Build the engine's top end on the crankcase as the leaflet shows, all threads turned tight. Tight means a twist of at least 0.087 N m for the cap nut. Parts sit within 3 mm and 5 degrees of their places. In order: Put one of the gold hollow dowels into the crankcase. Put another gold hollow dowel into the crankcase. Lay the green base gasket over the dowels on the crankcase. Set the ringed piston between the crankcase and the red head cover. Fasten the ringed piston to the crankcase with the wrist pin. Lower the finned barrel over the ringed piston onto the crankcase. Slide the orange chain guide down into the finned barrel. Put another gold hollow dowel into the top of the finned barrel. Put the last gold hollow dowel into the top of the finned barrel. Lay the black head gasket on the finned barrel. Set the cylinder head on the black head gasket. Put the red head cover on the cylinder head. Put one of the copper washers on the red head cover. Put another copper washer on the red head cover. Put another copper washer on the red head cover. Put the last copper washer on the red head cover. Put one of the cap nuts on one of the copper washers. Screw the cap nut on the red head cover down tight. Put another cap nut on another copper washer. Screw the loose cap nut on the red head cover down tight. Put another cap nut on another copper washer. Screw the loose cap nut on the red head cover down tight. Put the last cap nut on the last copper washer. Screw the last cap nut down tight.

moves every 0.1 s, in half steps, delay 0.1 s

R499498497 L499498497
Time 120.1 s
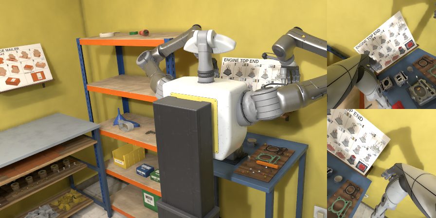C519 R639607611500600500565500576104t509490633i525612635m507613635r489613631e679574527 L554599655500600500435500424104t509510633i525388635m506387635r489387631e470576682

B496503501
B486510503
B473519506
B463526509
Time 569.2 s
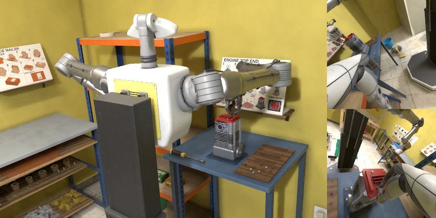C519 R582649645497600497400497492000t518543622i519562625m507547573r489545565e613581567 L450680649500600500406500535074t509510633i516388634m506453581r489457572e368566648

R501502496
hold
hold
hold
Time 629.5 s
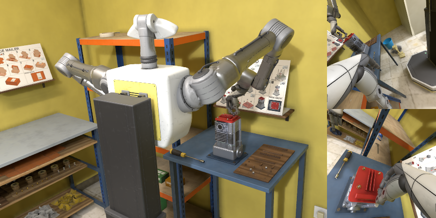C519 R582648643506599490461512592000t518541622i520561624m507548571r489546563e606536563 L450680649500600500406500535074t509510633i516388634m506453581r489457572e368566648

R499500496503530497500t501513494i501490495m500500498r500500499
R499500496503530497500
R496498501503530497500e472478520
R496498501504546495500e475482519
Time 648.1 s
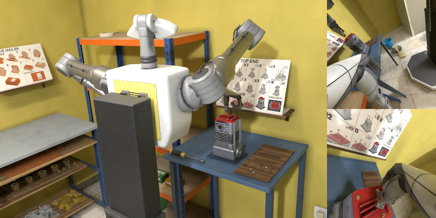C519 R581644642506599490600495508008t517534622i519568624m507548577r489543571e588537584 L450680649500600500406500535074t509510633i516388634m506453581r489457572e368566648

R502480486m500500502
R501488490m500500502
R500494494
R501496496
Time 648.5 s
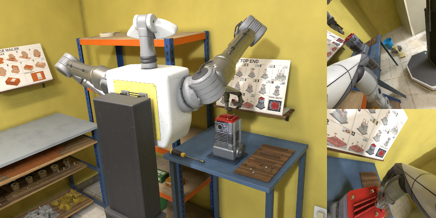C519 R581641640506599490600495508008t517534622i519569624m507547580r489543571e588535582 L450680649500600500406500535074t509510633i516388634m506453581r489457572e368566648

Rt500501500
hold
hold
R501500496500494500500t500502500i500498500
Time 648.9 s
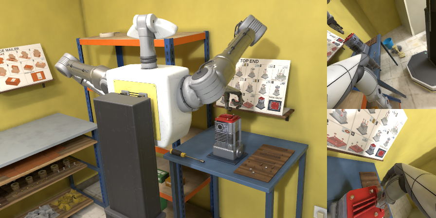C519 R581640640506599490600495508007t517535622i519569624m507548580r489543571e588535582 L450680649500600500406500535074t509510633i516388634m506453581r489457572e368566648

R501504498499486502500i500498499
R500506500499482502500t501506498i501494497m500500497r500500498
R500506500499480502500t500500501i500501500m500499500r501500500
R500506500499480502500t501503499i500498499m500499499r500500499
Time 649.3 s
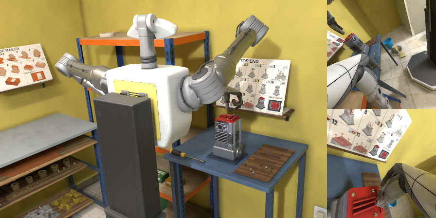C519 R581641640506599490598496519002t518538621i519565622m507547579r489543571e590535581 L450680649500600500406500535074t509510633i516388634m506453581r489457572e368566648

R499506502501478503500t499498501i499503502m500500502r500500501e508502494
R499506502501478503500i500500501
R500506500499480502500
R500508500499480504500
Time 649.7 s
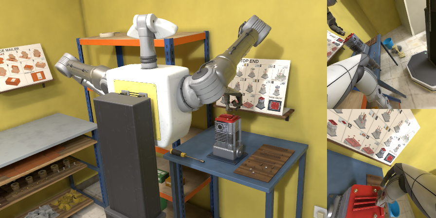C519 R581643641506599490593498536004t517537622i519567624m507547580r489543571e592536579 L450680649500600500406500535074t509510633i516388634m506453581r489457572e368566648

R500508500499480504500
R500506500499478502500
R500506500501478503500
R500504500501480503500
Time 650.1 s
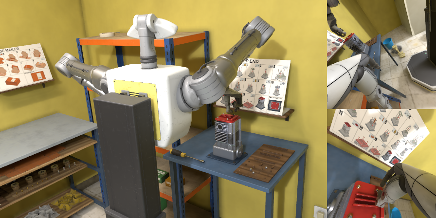C519 R581645642506599490586500551004t517537622i519567624m507547580r489543571e596537577 L450680649500600500406500535074t509510633i516388634m506453581r489457572e368566648

R501504498499480502500
R501502498499478504500e509500490
R501500498499478504500
R501498496499480502500
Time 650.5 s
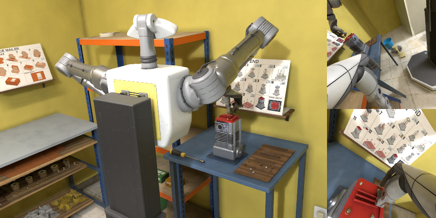C519 R581646643506599490576502565004t517537622i519567624m507547580r489543571e598537574 L450680649500600500406500535074t509510633i516388634m506453581r489457572e368566648

R501498496499480502500
R501498496501480503500
R501498496501480503500
R501498496499478504500
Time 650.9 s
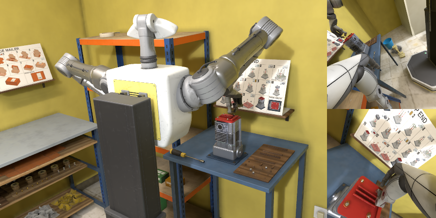C519 R581646642506599491566503575004t517537622i519567624m507547580r489543571e602538570 L450680649500600500406500535074t509510633i516388634m506453581r489457572e368566648

R501498498499478504500
R499498497499480502500
R501498496499480502500
R501500496499480504500e508500488
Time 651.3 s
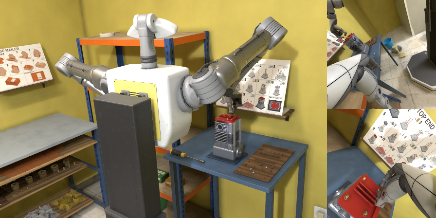C519 R581646643506599490552505585004t517537622i519567624m507547580r489543571e604538567 L450680649500600500406500535074t509510633i516388634m506453581r489457572e368566648

R501500496499482504500
R501502496501488503500
R501508498502494501500
R501514498
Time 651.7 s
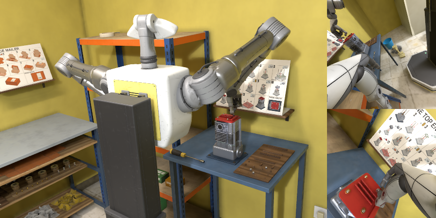C519 R581647642506599491544506590004t517537622i519567624m507547580r489543571e606538565 L450680649500600500406500535074t509510633i516388634m506453581r489457572e368566648

R499514497
hold
R501500496
Rt500501500i499499500
R501500496t501505500i500496500
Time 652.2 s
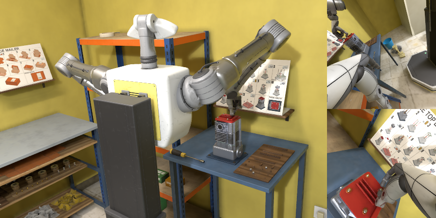C519 R581649643506599491543506590004t517537622i519567624m507547580r489543571e606541566 L450680649500600500406500535074t509510633i516388634m506453581r489457572e368566648

hold
Ri501495500
Rt501505500i500495500
Rt500499500
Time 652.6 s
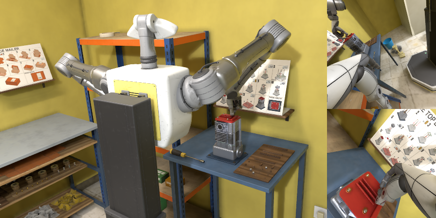C519 R581649643506599491543506590000t518540622i519562624m507547580r489543571e606541566 L450680649500600500406500535074t509510633i516388634m506453581r489457572e368566648

Rt500503499i500497498
Rt501505498i501495497m500500498r500500498
Rt501507498i501495497m500500497
Rt501507498r500500497
Rt501507498i501494498m500500497r500501498
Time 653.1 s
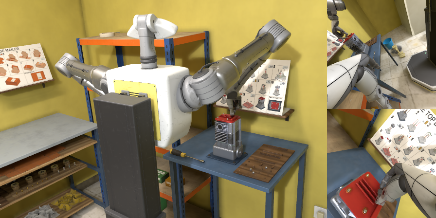C519 R581649643506599491543506590000t518541623i519561624m507547578r489543569e606541566 L450680649500600500406500535074t509510633i516388634m506453581r489457572e368566648

Rt501508497i501493497r500501498
Rt501509497m500500498r500501498
Rt501510496i502492496m500500498
Rt501510496i502491496r500500498
R501500496500504500500t501511495i502490495m500500498
R499500496501522498500t501512495
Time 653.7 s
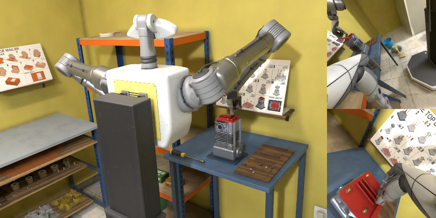C519 R581649642506599491544506590000t518541623i520560624m507547574r489544566e606541566 L450680649500600500406500535074t509510633i516388634m506453581r489457572e368566648

R499500497501540496500t501513495i501489494r500500499e474498534
R499500497504550495500t501513495i501488494m500500499
R499500497504552493500t501514494i502487493
R499500497502552494500t502515493m500500499r500501499e460502546
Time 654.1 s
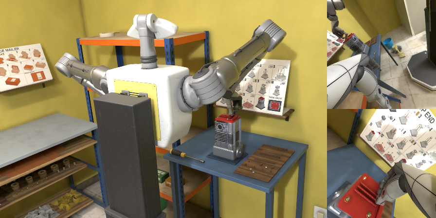C519 R581649642505599491569503572000t518540623i519560624m507547573r489544565e601541573 L450680649500600500406500535074t509510633i516388634m506453581r489457572e368566648

R499500497502552494500t502517493i503486493m500500499
R497500497502552494500t502518492r500501499
R496500499502552494500t502518492i503485492m500500499r500500499
R496502499502552492500t502519491m500500498e459512541
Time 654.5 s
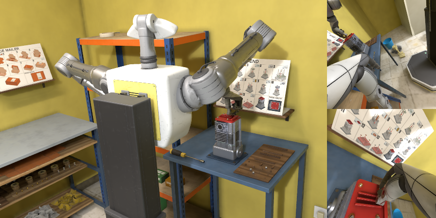C519 R581649642505599491592499540000t518541623i521560624m507547572r489546564e594541581 L450680649500600500406500535074t509510633i516388634m506453581r489457572e368566648

R498502499504552493500t502519491i501484491r500500499
R498502499504552495500t502520490i503483490
R497502501502552494500t502521490m500501499r500501499
R499502502502552494500t502521490i500482489r500501499e466520533
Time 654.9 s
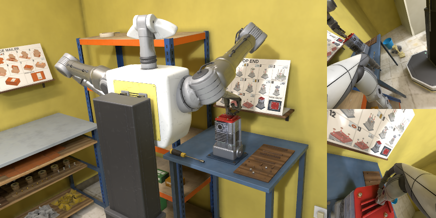C519 R581649642506599491600494502000t518541623i522560624m507547570r489545563e587544587 L450680649500600500406500535074t509510633i516388634m506453581r489457572e368566648

R499502502504548495500t503521489i501481488m500501499
R498500499501530496500t503522489i502480488r500500499
Rt503523489i503479487m500500499r500500499
R499500497500502500500t503523488
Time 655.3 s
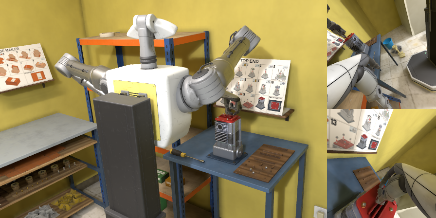C519 R581649643506599490596491474000t518542623i520561625m507549569r489546562e584546591 L450680649500600500406500535074t509510633i516388634m506453581r489457572e368566648

Rt503523488i504479486m500500499r500500499
Rt503523488
Rt503523488
Rt503522489
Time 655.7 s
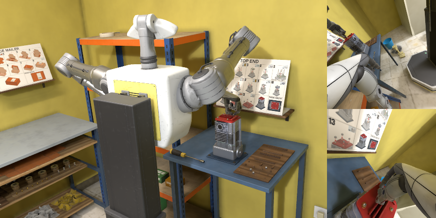C519 R581649643506599490596491474000t518542623i519561625m507549568r489546561e584546591 L450680649500600500406500535074t509510633i516388634m506453581r489457572e368566648

Rt503522489i504478486
Rt502517492i503483490
R501498496t501506498i501494497
Rt500499500i500501500
R501496496
R501494496t500499500i500502500
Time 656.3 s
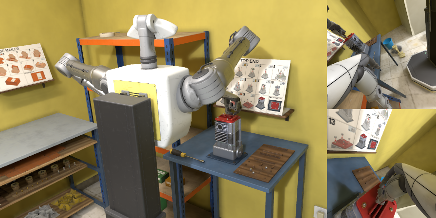C519 R581649643506599490596491474000t518542623i519561625m507549568r489546561e584546590 L450680649500600500406500535074t509510633i516388634m506453581r489457572e368566648

R500484494t500498500i500502500
R499474491t500496500i500503500m500499503r500499503
R496470486t499495500i499504500m500499506r500499506
R495474484i499503499m500500506r500499506
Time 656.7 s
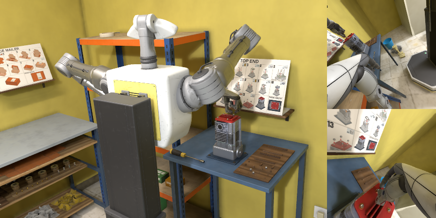C519 R581645642506599490596491474001t518539623i519564625m507548570r489546562e584543589 L450680649500600500406500535074t509510633i516388634m506453581r489457572e368566648

R497480489m499500507r500499506
R501488492i500500499m499500506r500499505
Rm500500502r500499504
R499498496i500499500m500500502
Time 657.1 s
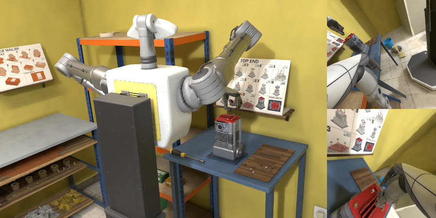C519 R580641640506599490596491474005t517536623i518567624m507547578r489544570e585540587 L450680649500600500406500535074t509510633i516388634m506453581r489457572e368566648

Rm500500502
Rm500500502
Rm500500502
R501498496m500500501
hold
R501500498499494502500
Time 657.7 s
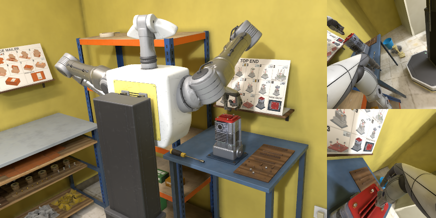C519 R580641640506599490596491474005t517536623i518566624m507547580r489544571e585540587 L450680649500600500406500535074t509510633i516388634m506453581r489457572e368566648

R501502498499486502500
R503502499499482502500
R503502499499480502500
R503504499499478502500
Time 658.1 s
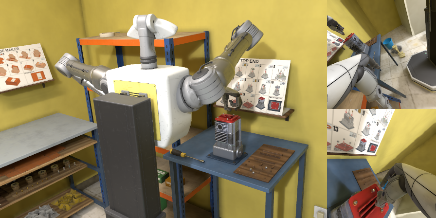C519 R580642640506599490599493486005t517536623i518566624m507547580r489544571e586540586 L450680649500600500406500535074t509510633i516388634m506453581r489457572e368566648

R501504498499478502500e506498496
R500504500501480503500
R500502500501480503500
R503502499499478502500
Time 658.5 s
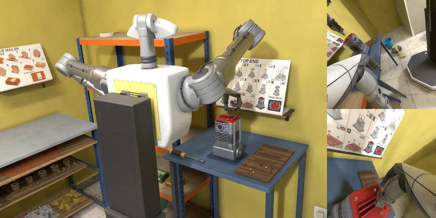C519 R580643641506599491600494503005t517536623i518566624m507547580r489544571e588539584 L450680649500600500406500535074t509510633i516388634m506453581r489457572e368566648

R503502499499478502500
R503504499499478504500
R502504501499478504500
R500504500499480502500
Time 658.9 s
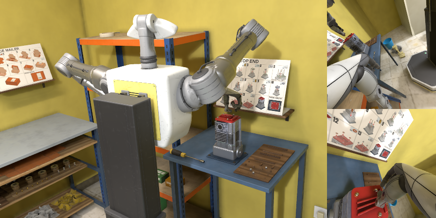C519 R581644642506599490598496520005t517536623i518566624m507547580r489544571e591540582 L450680649500600500406500535074t509510633i516388634m506453581r489457572e368566648

R501502498499480502500e506498494
R503502499499478502500
R503502499501478503500
R503504499501480504500
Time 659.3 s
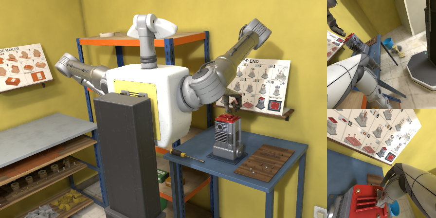C519 R581645642506599490593497535005t517536623i518566624m507547580r489544571e594539580 L450680649500600500406500535074t509510633i516388634m506453581r489457572e368566648

R503502499499480504500
R501500498499478502500
R501498498499478502500
R501498496499478502500
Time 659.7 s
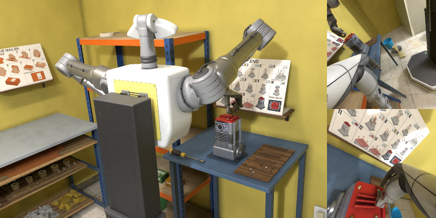C519 R581646643506599490587500550005t517536623i518566624m507547580r489544571e597539577 L450680649500600500406500535074t509510633i516388634m506453581r489457572e368566648

R501498496499480502500e510498489
R499498496501480504500
R499498496501478504500
R501500496499478502500
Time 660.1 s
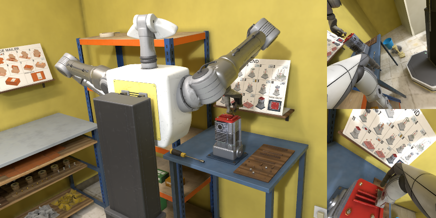C519 R581646642506599491577502564005t517536623i518566624m507547580r489544571e600539573 L450680649500600500406500535074t509510633i516388634m506453581r489457572e368566648

R503500497499480502500
R501498498499480504500
R501498498499478502500
R501498496499478502500e508498488
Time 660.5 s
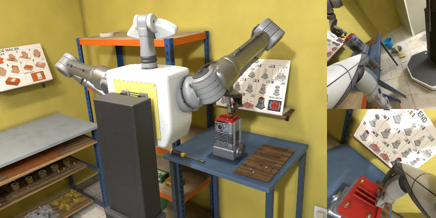C519 R581646643506599490566503575005t517536623i518566624m507547580r489544571e603539570 L450680649500600500406500535074t509510633i516388634m506453581r489457572e368566648

R499498496499478504500
R499498496499480504500
R501500496499480502500
R501500496499478502500
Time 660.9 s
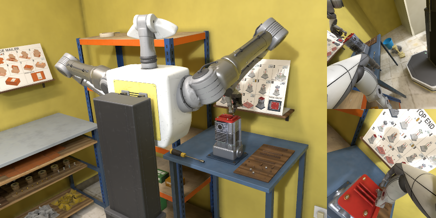C519 R581646642506599490554505584005t517536623i518566624m507547580r489544571e604539567 L450680649500600500406500535074t509510633i516388634m506453581r489457572e368566648

R501498496499478504500
R501498496501480504500
R501498498501480503500
R501498496499478502500e505498491
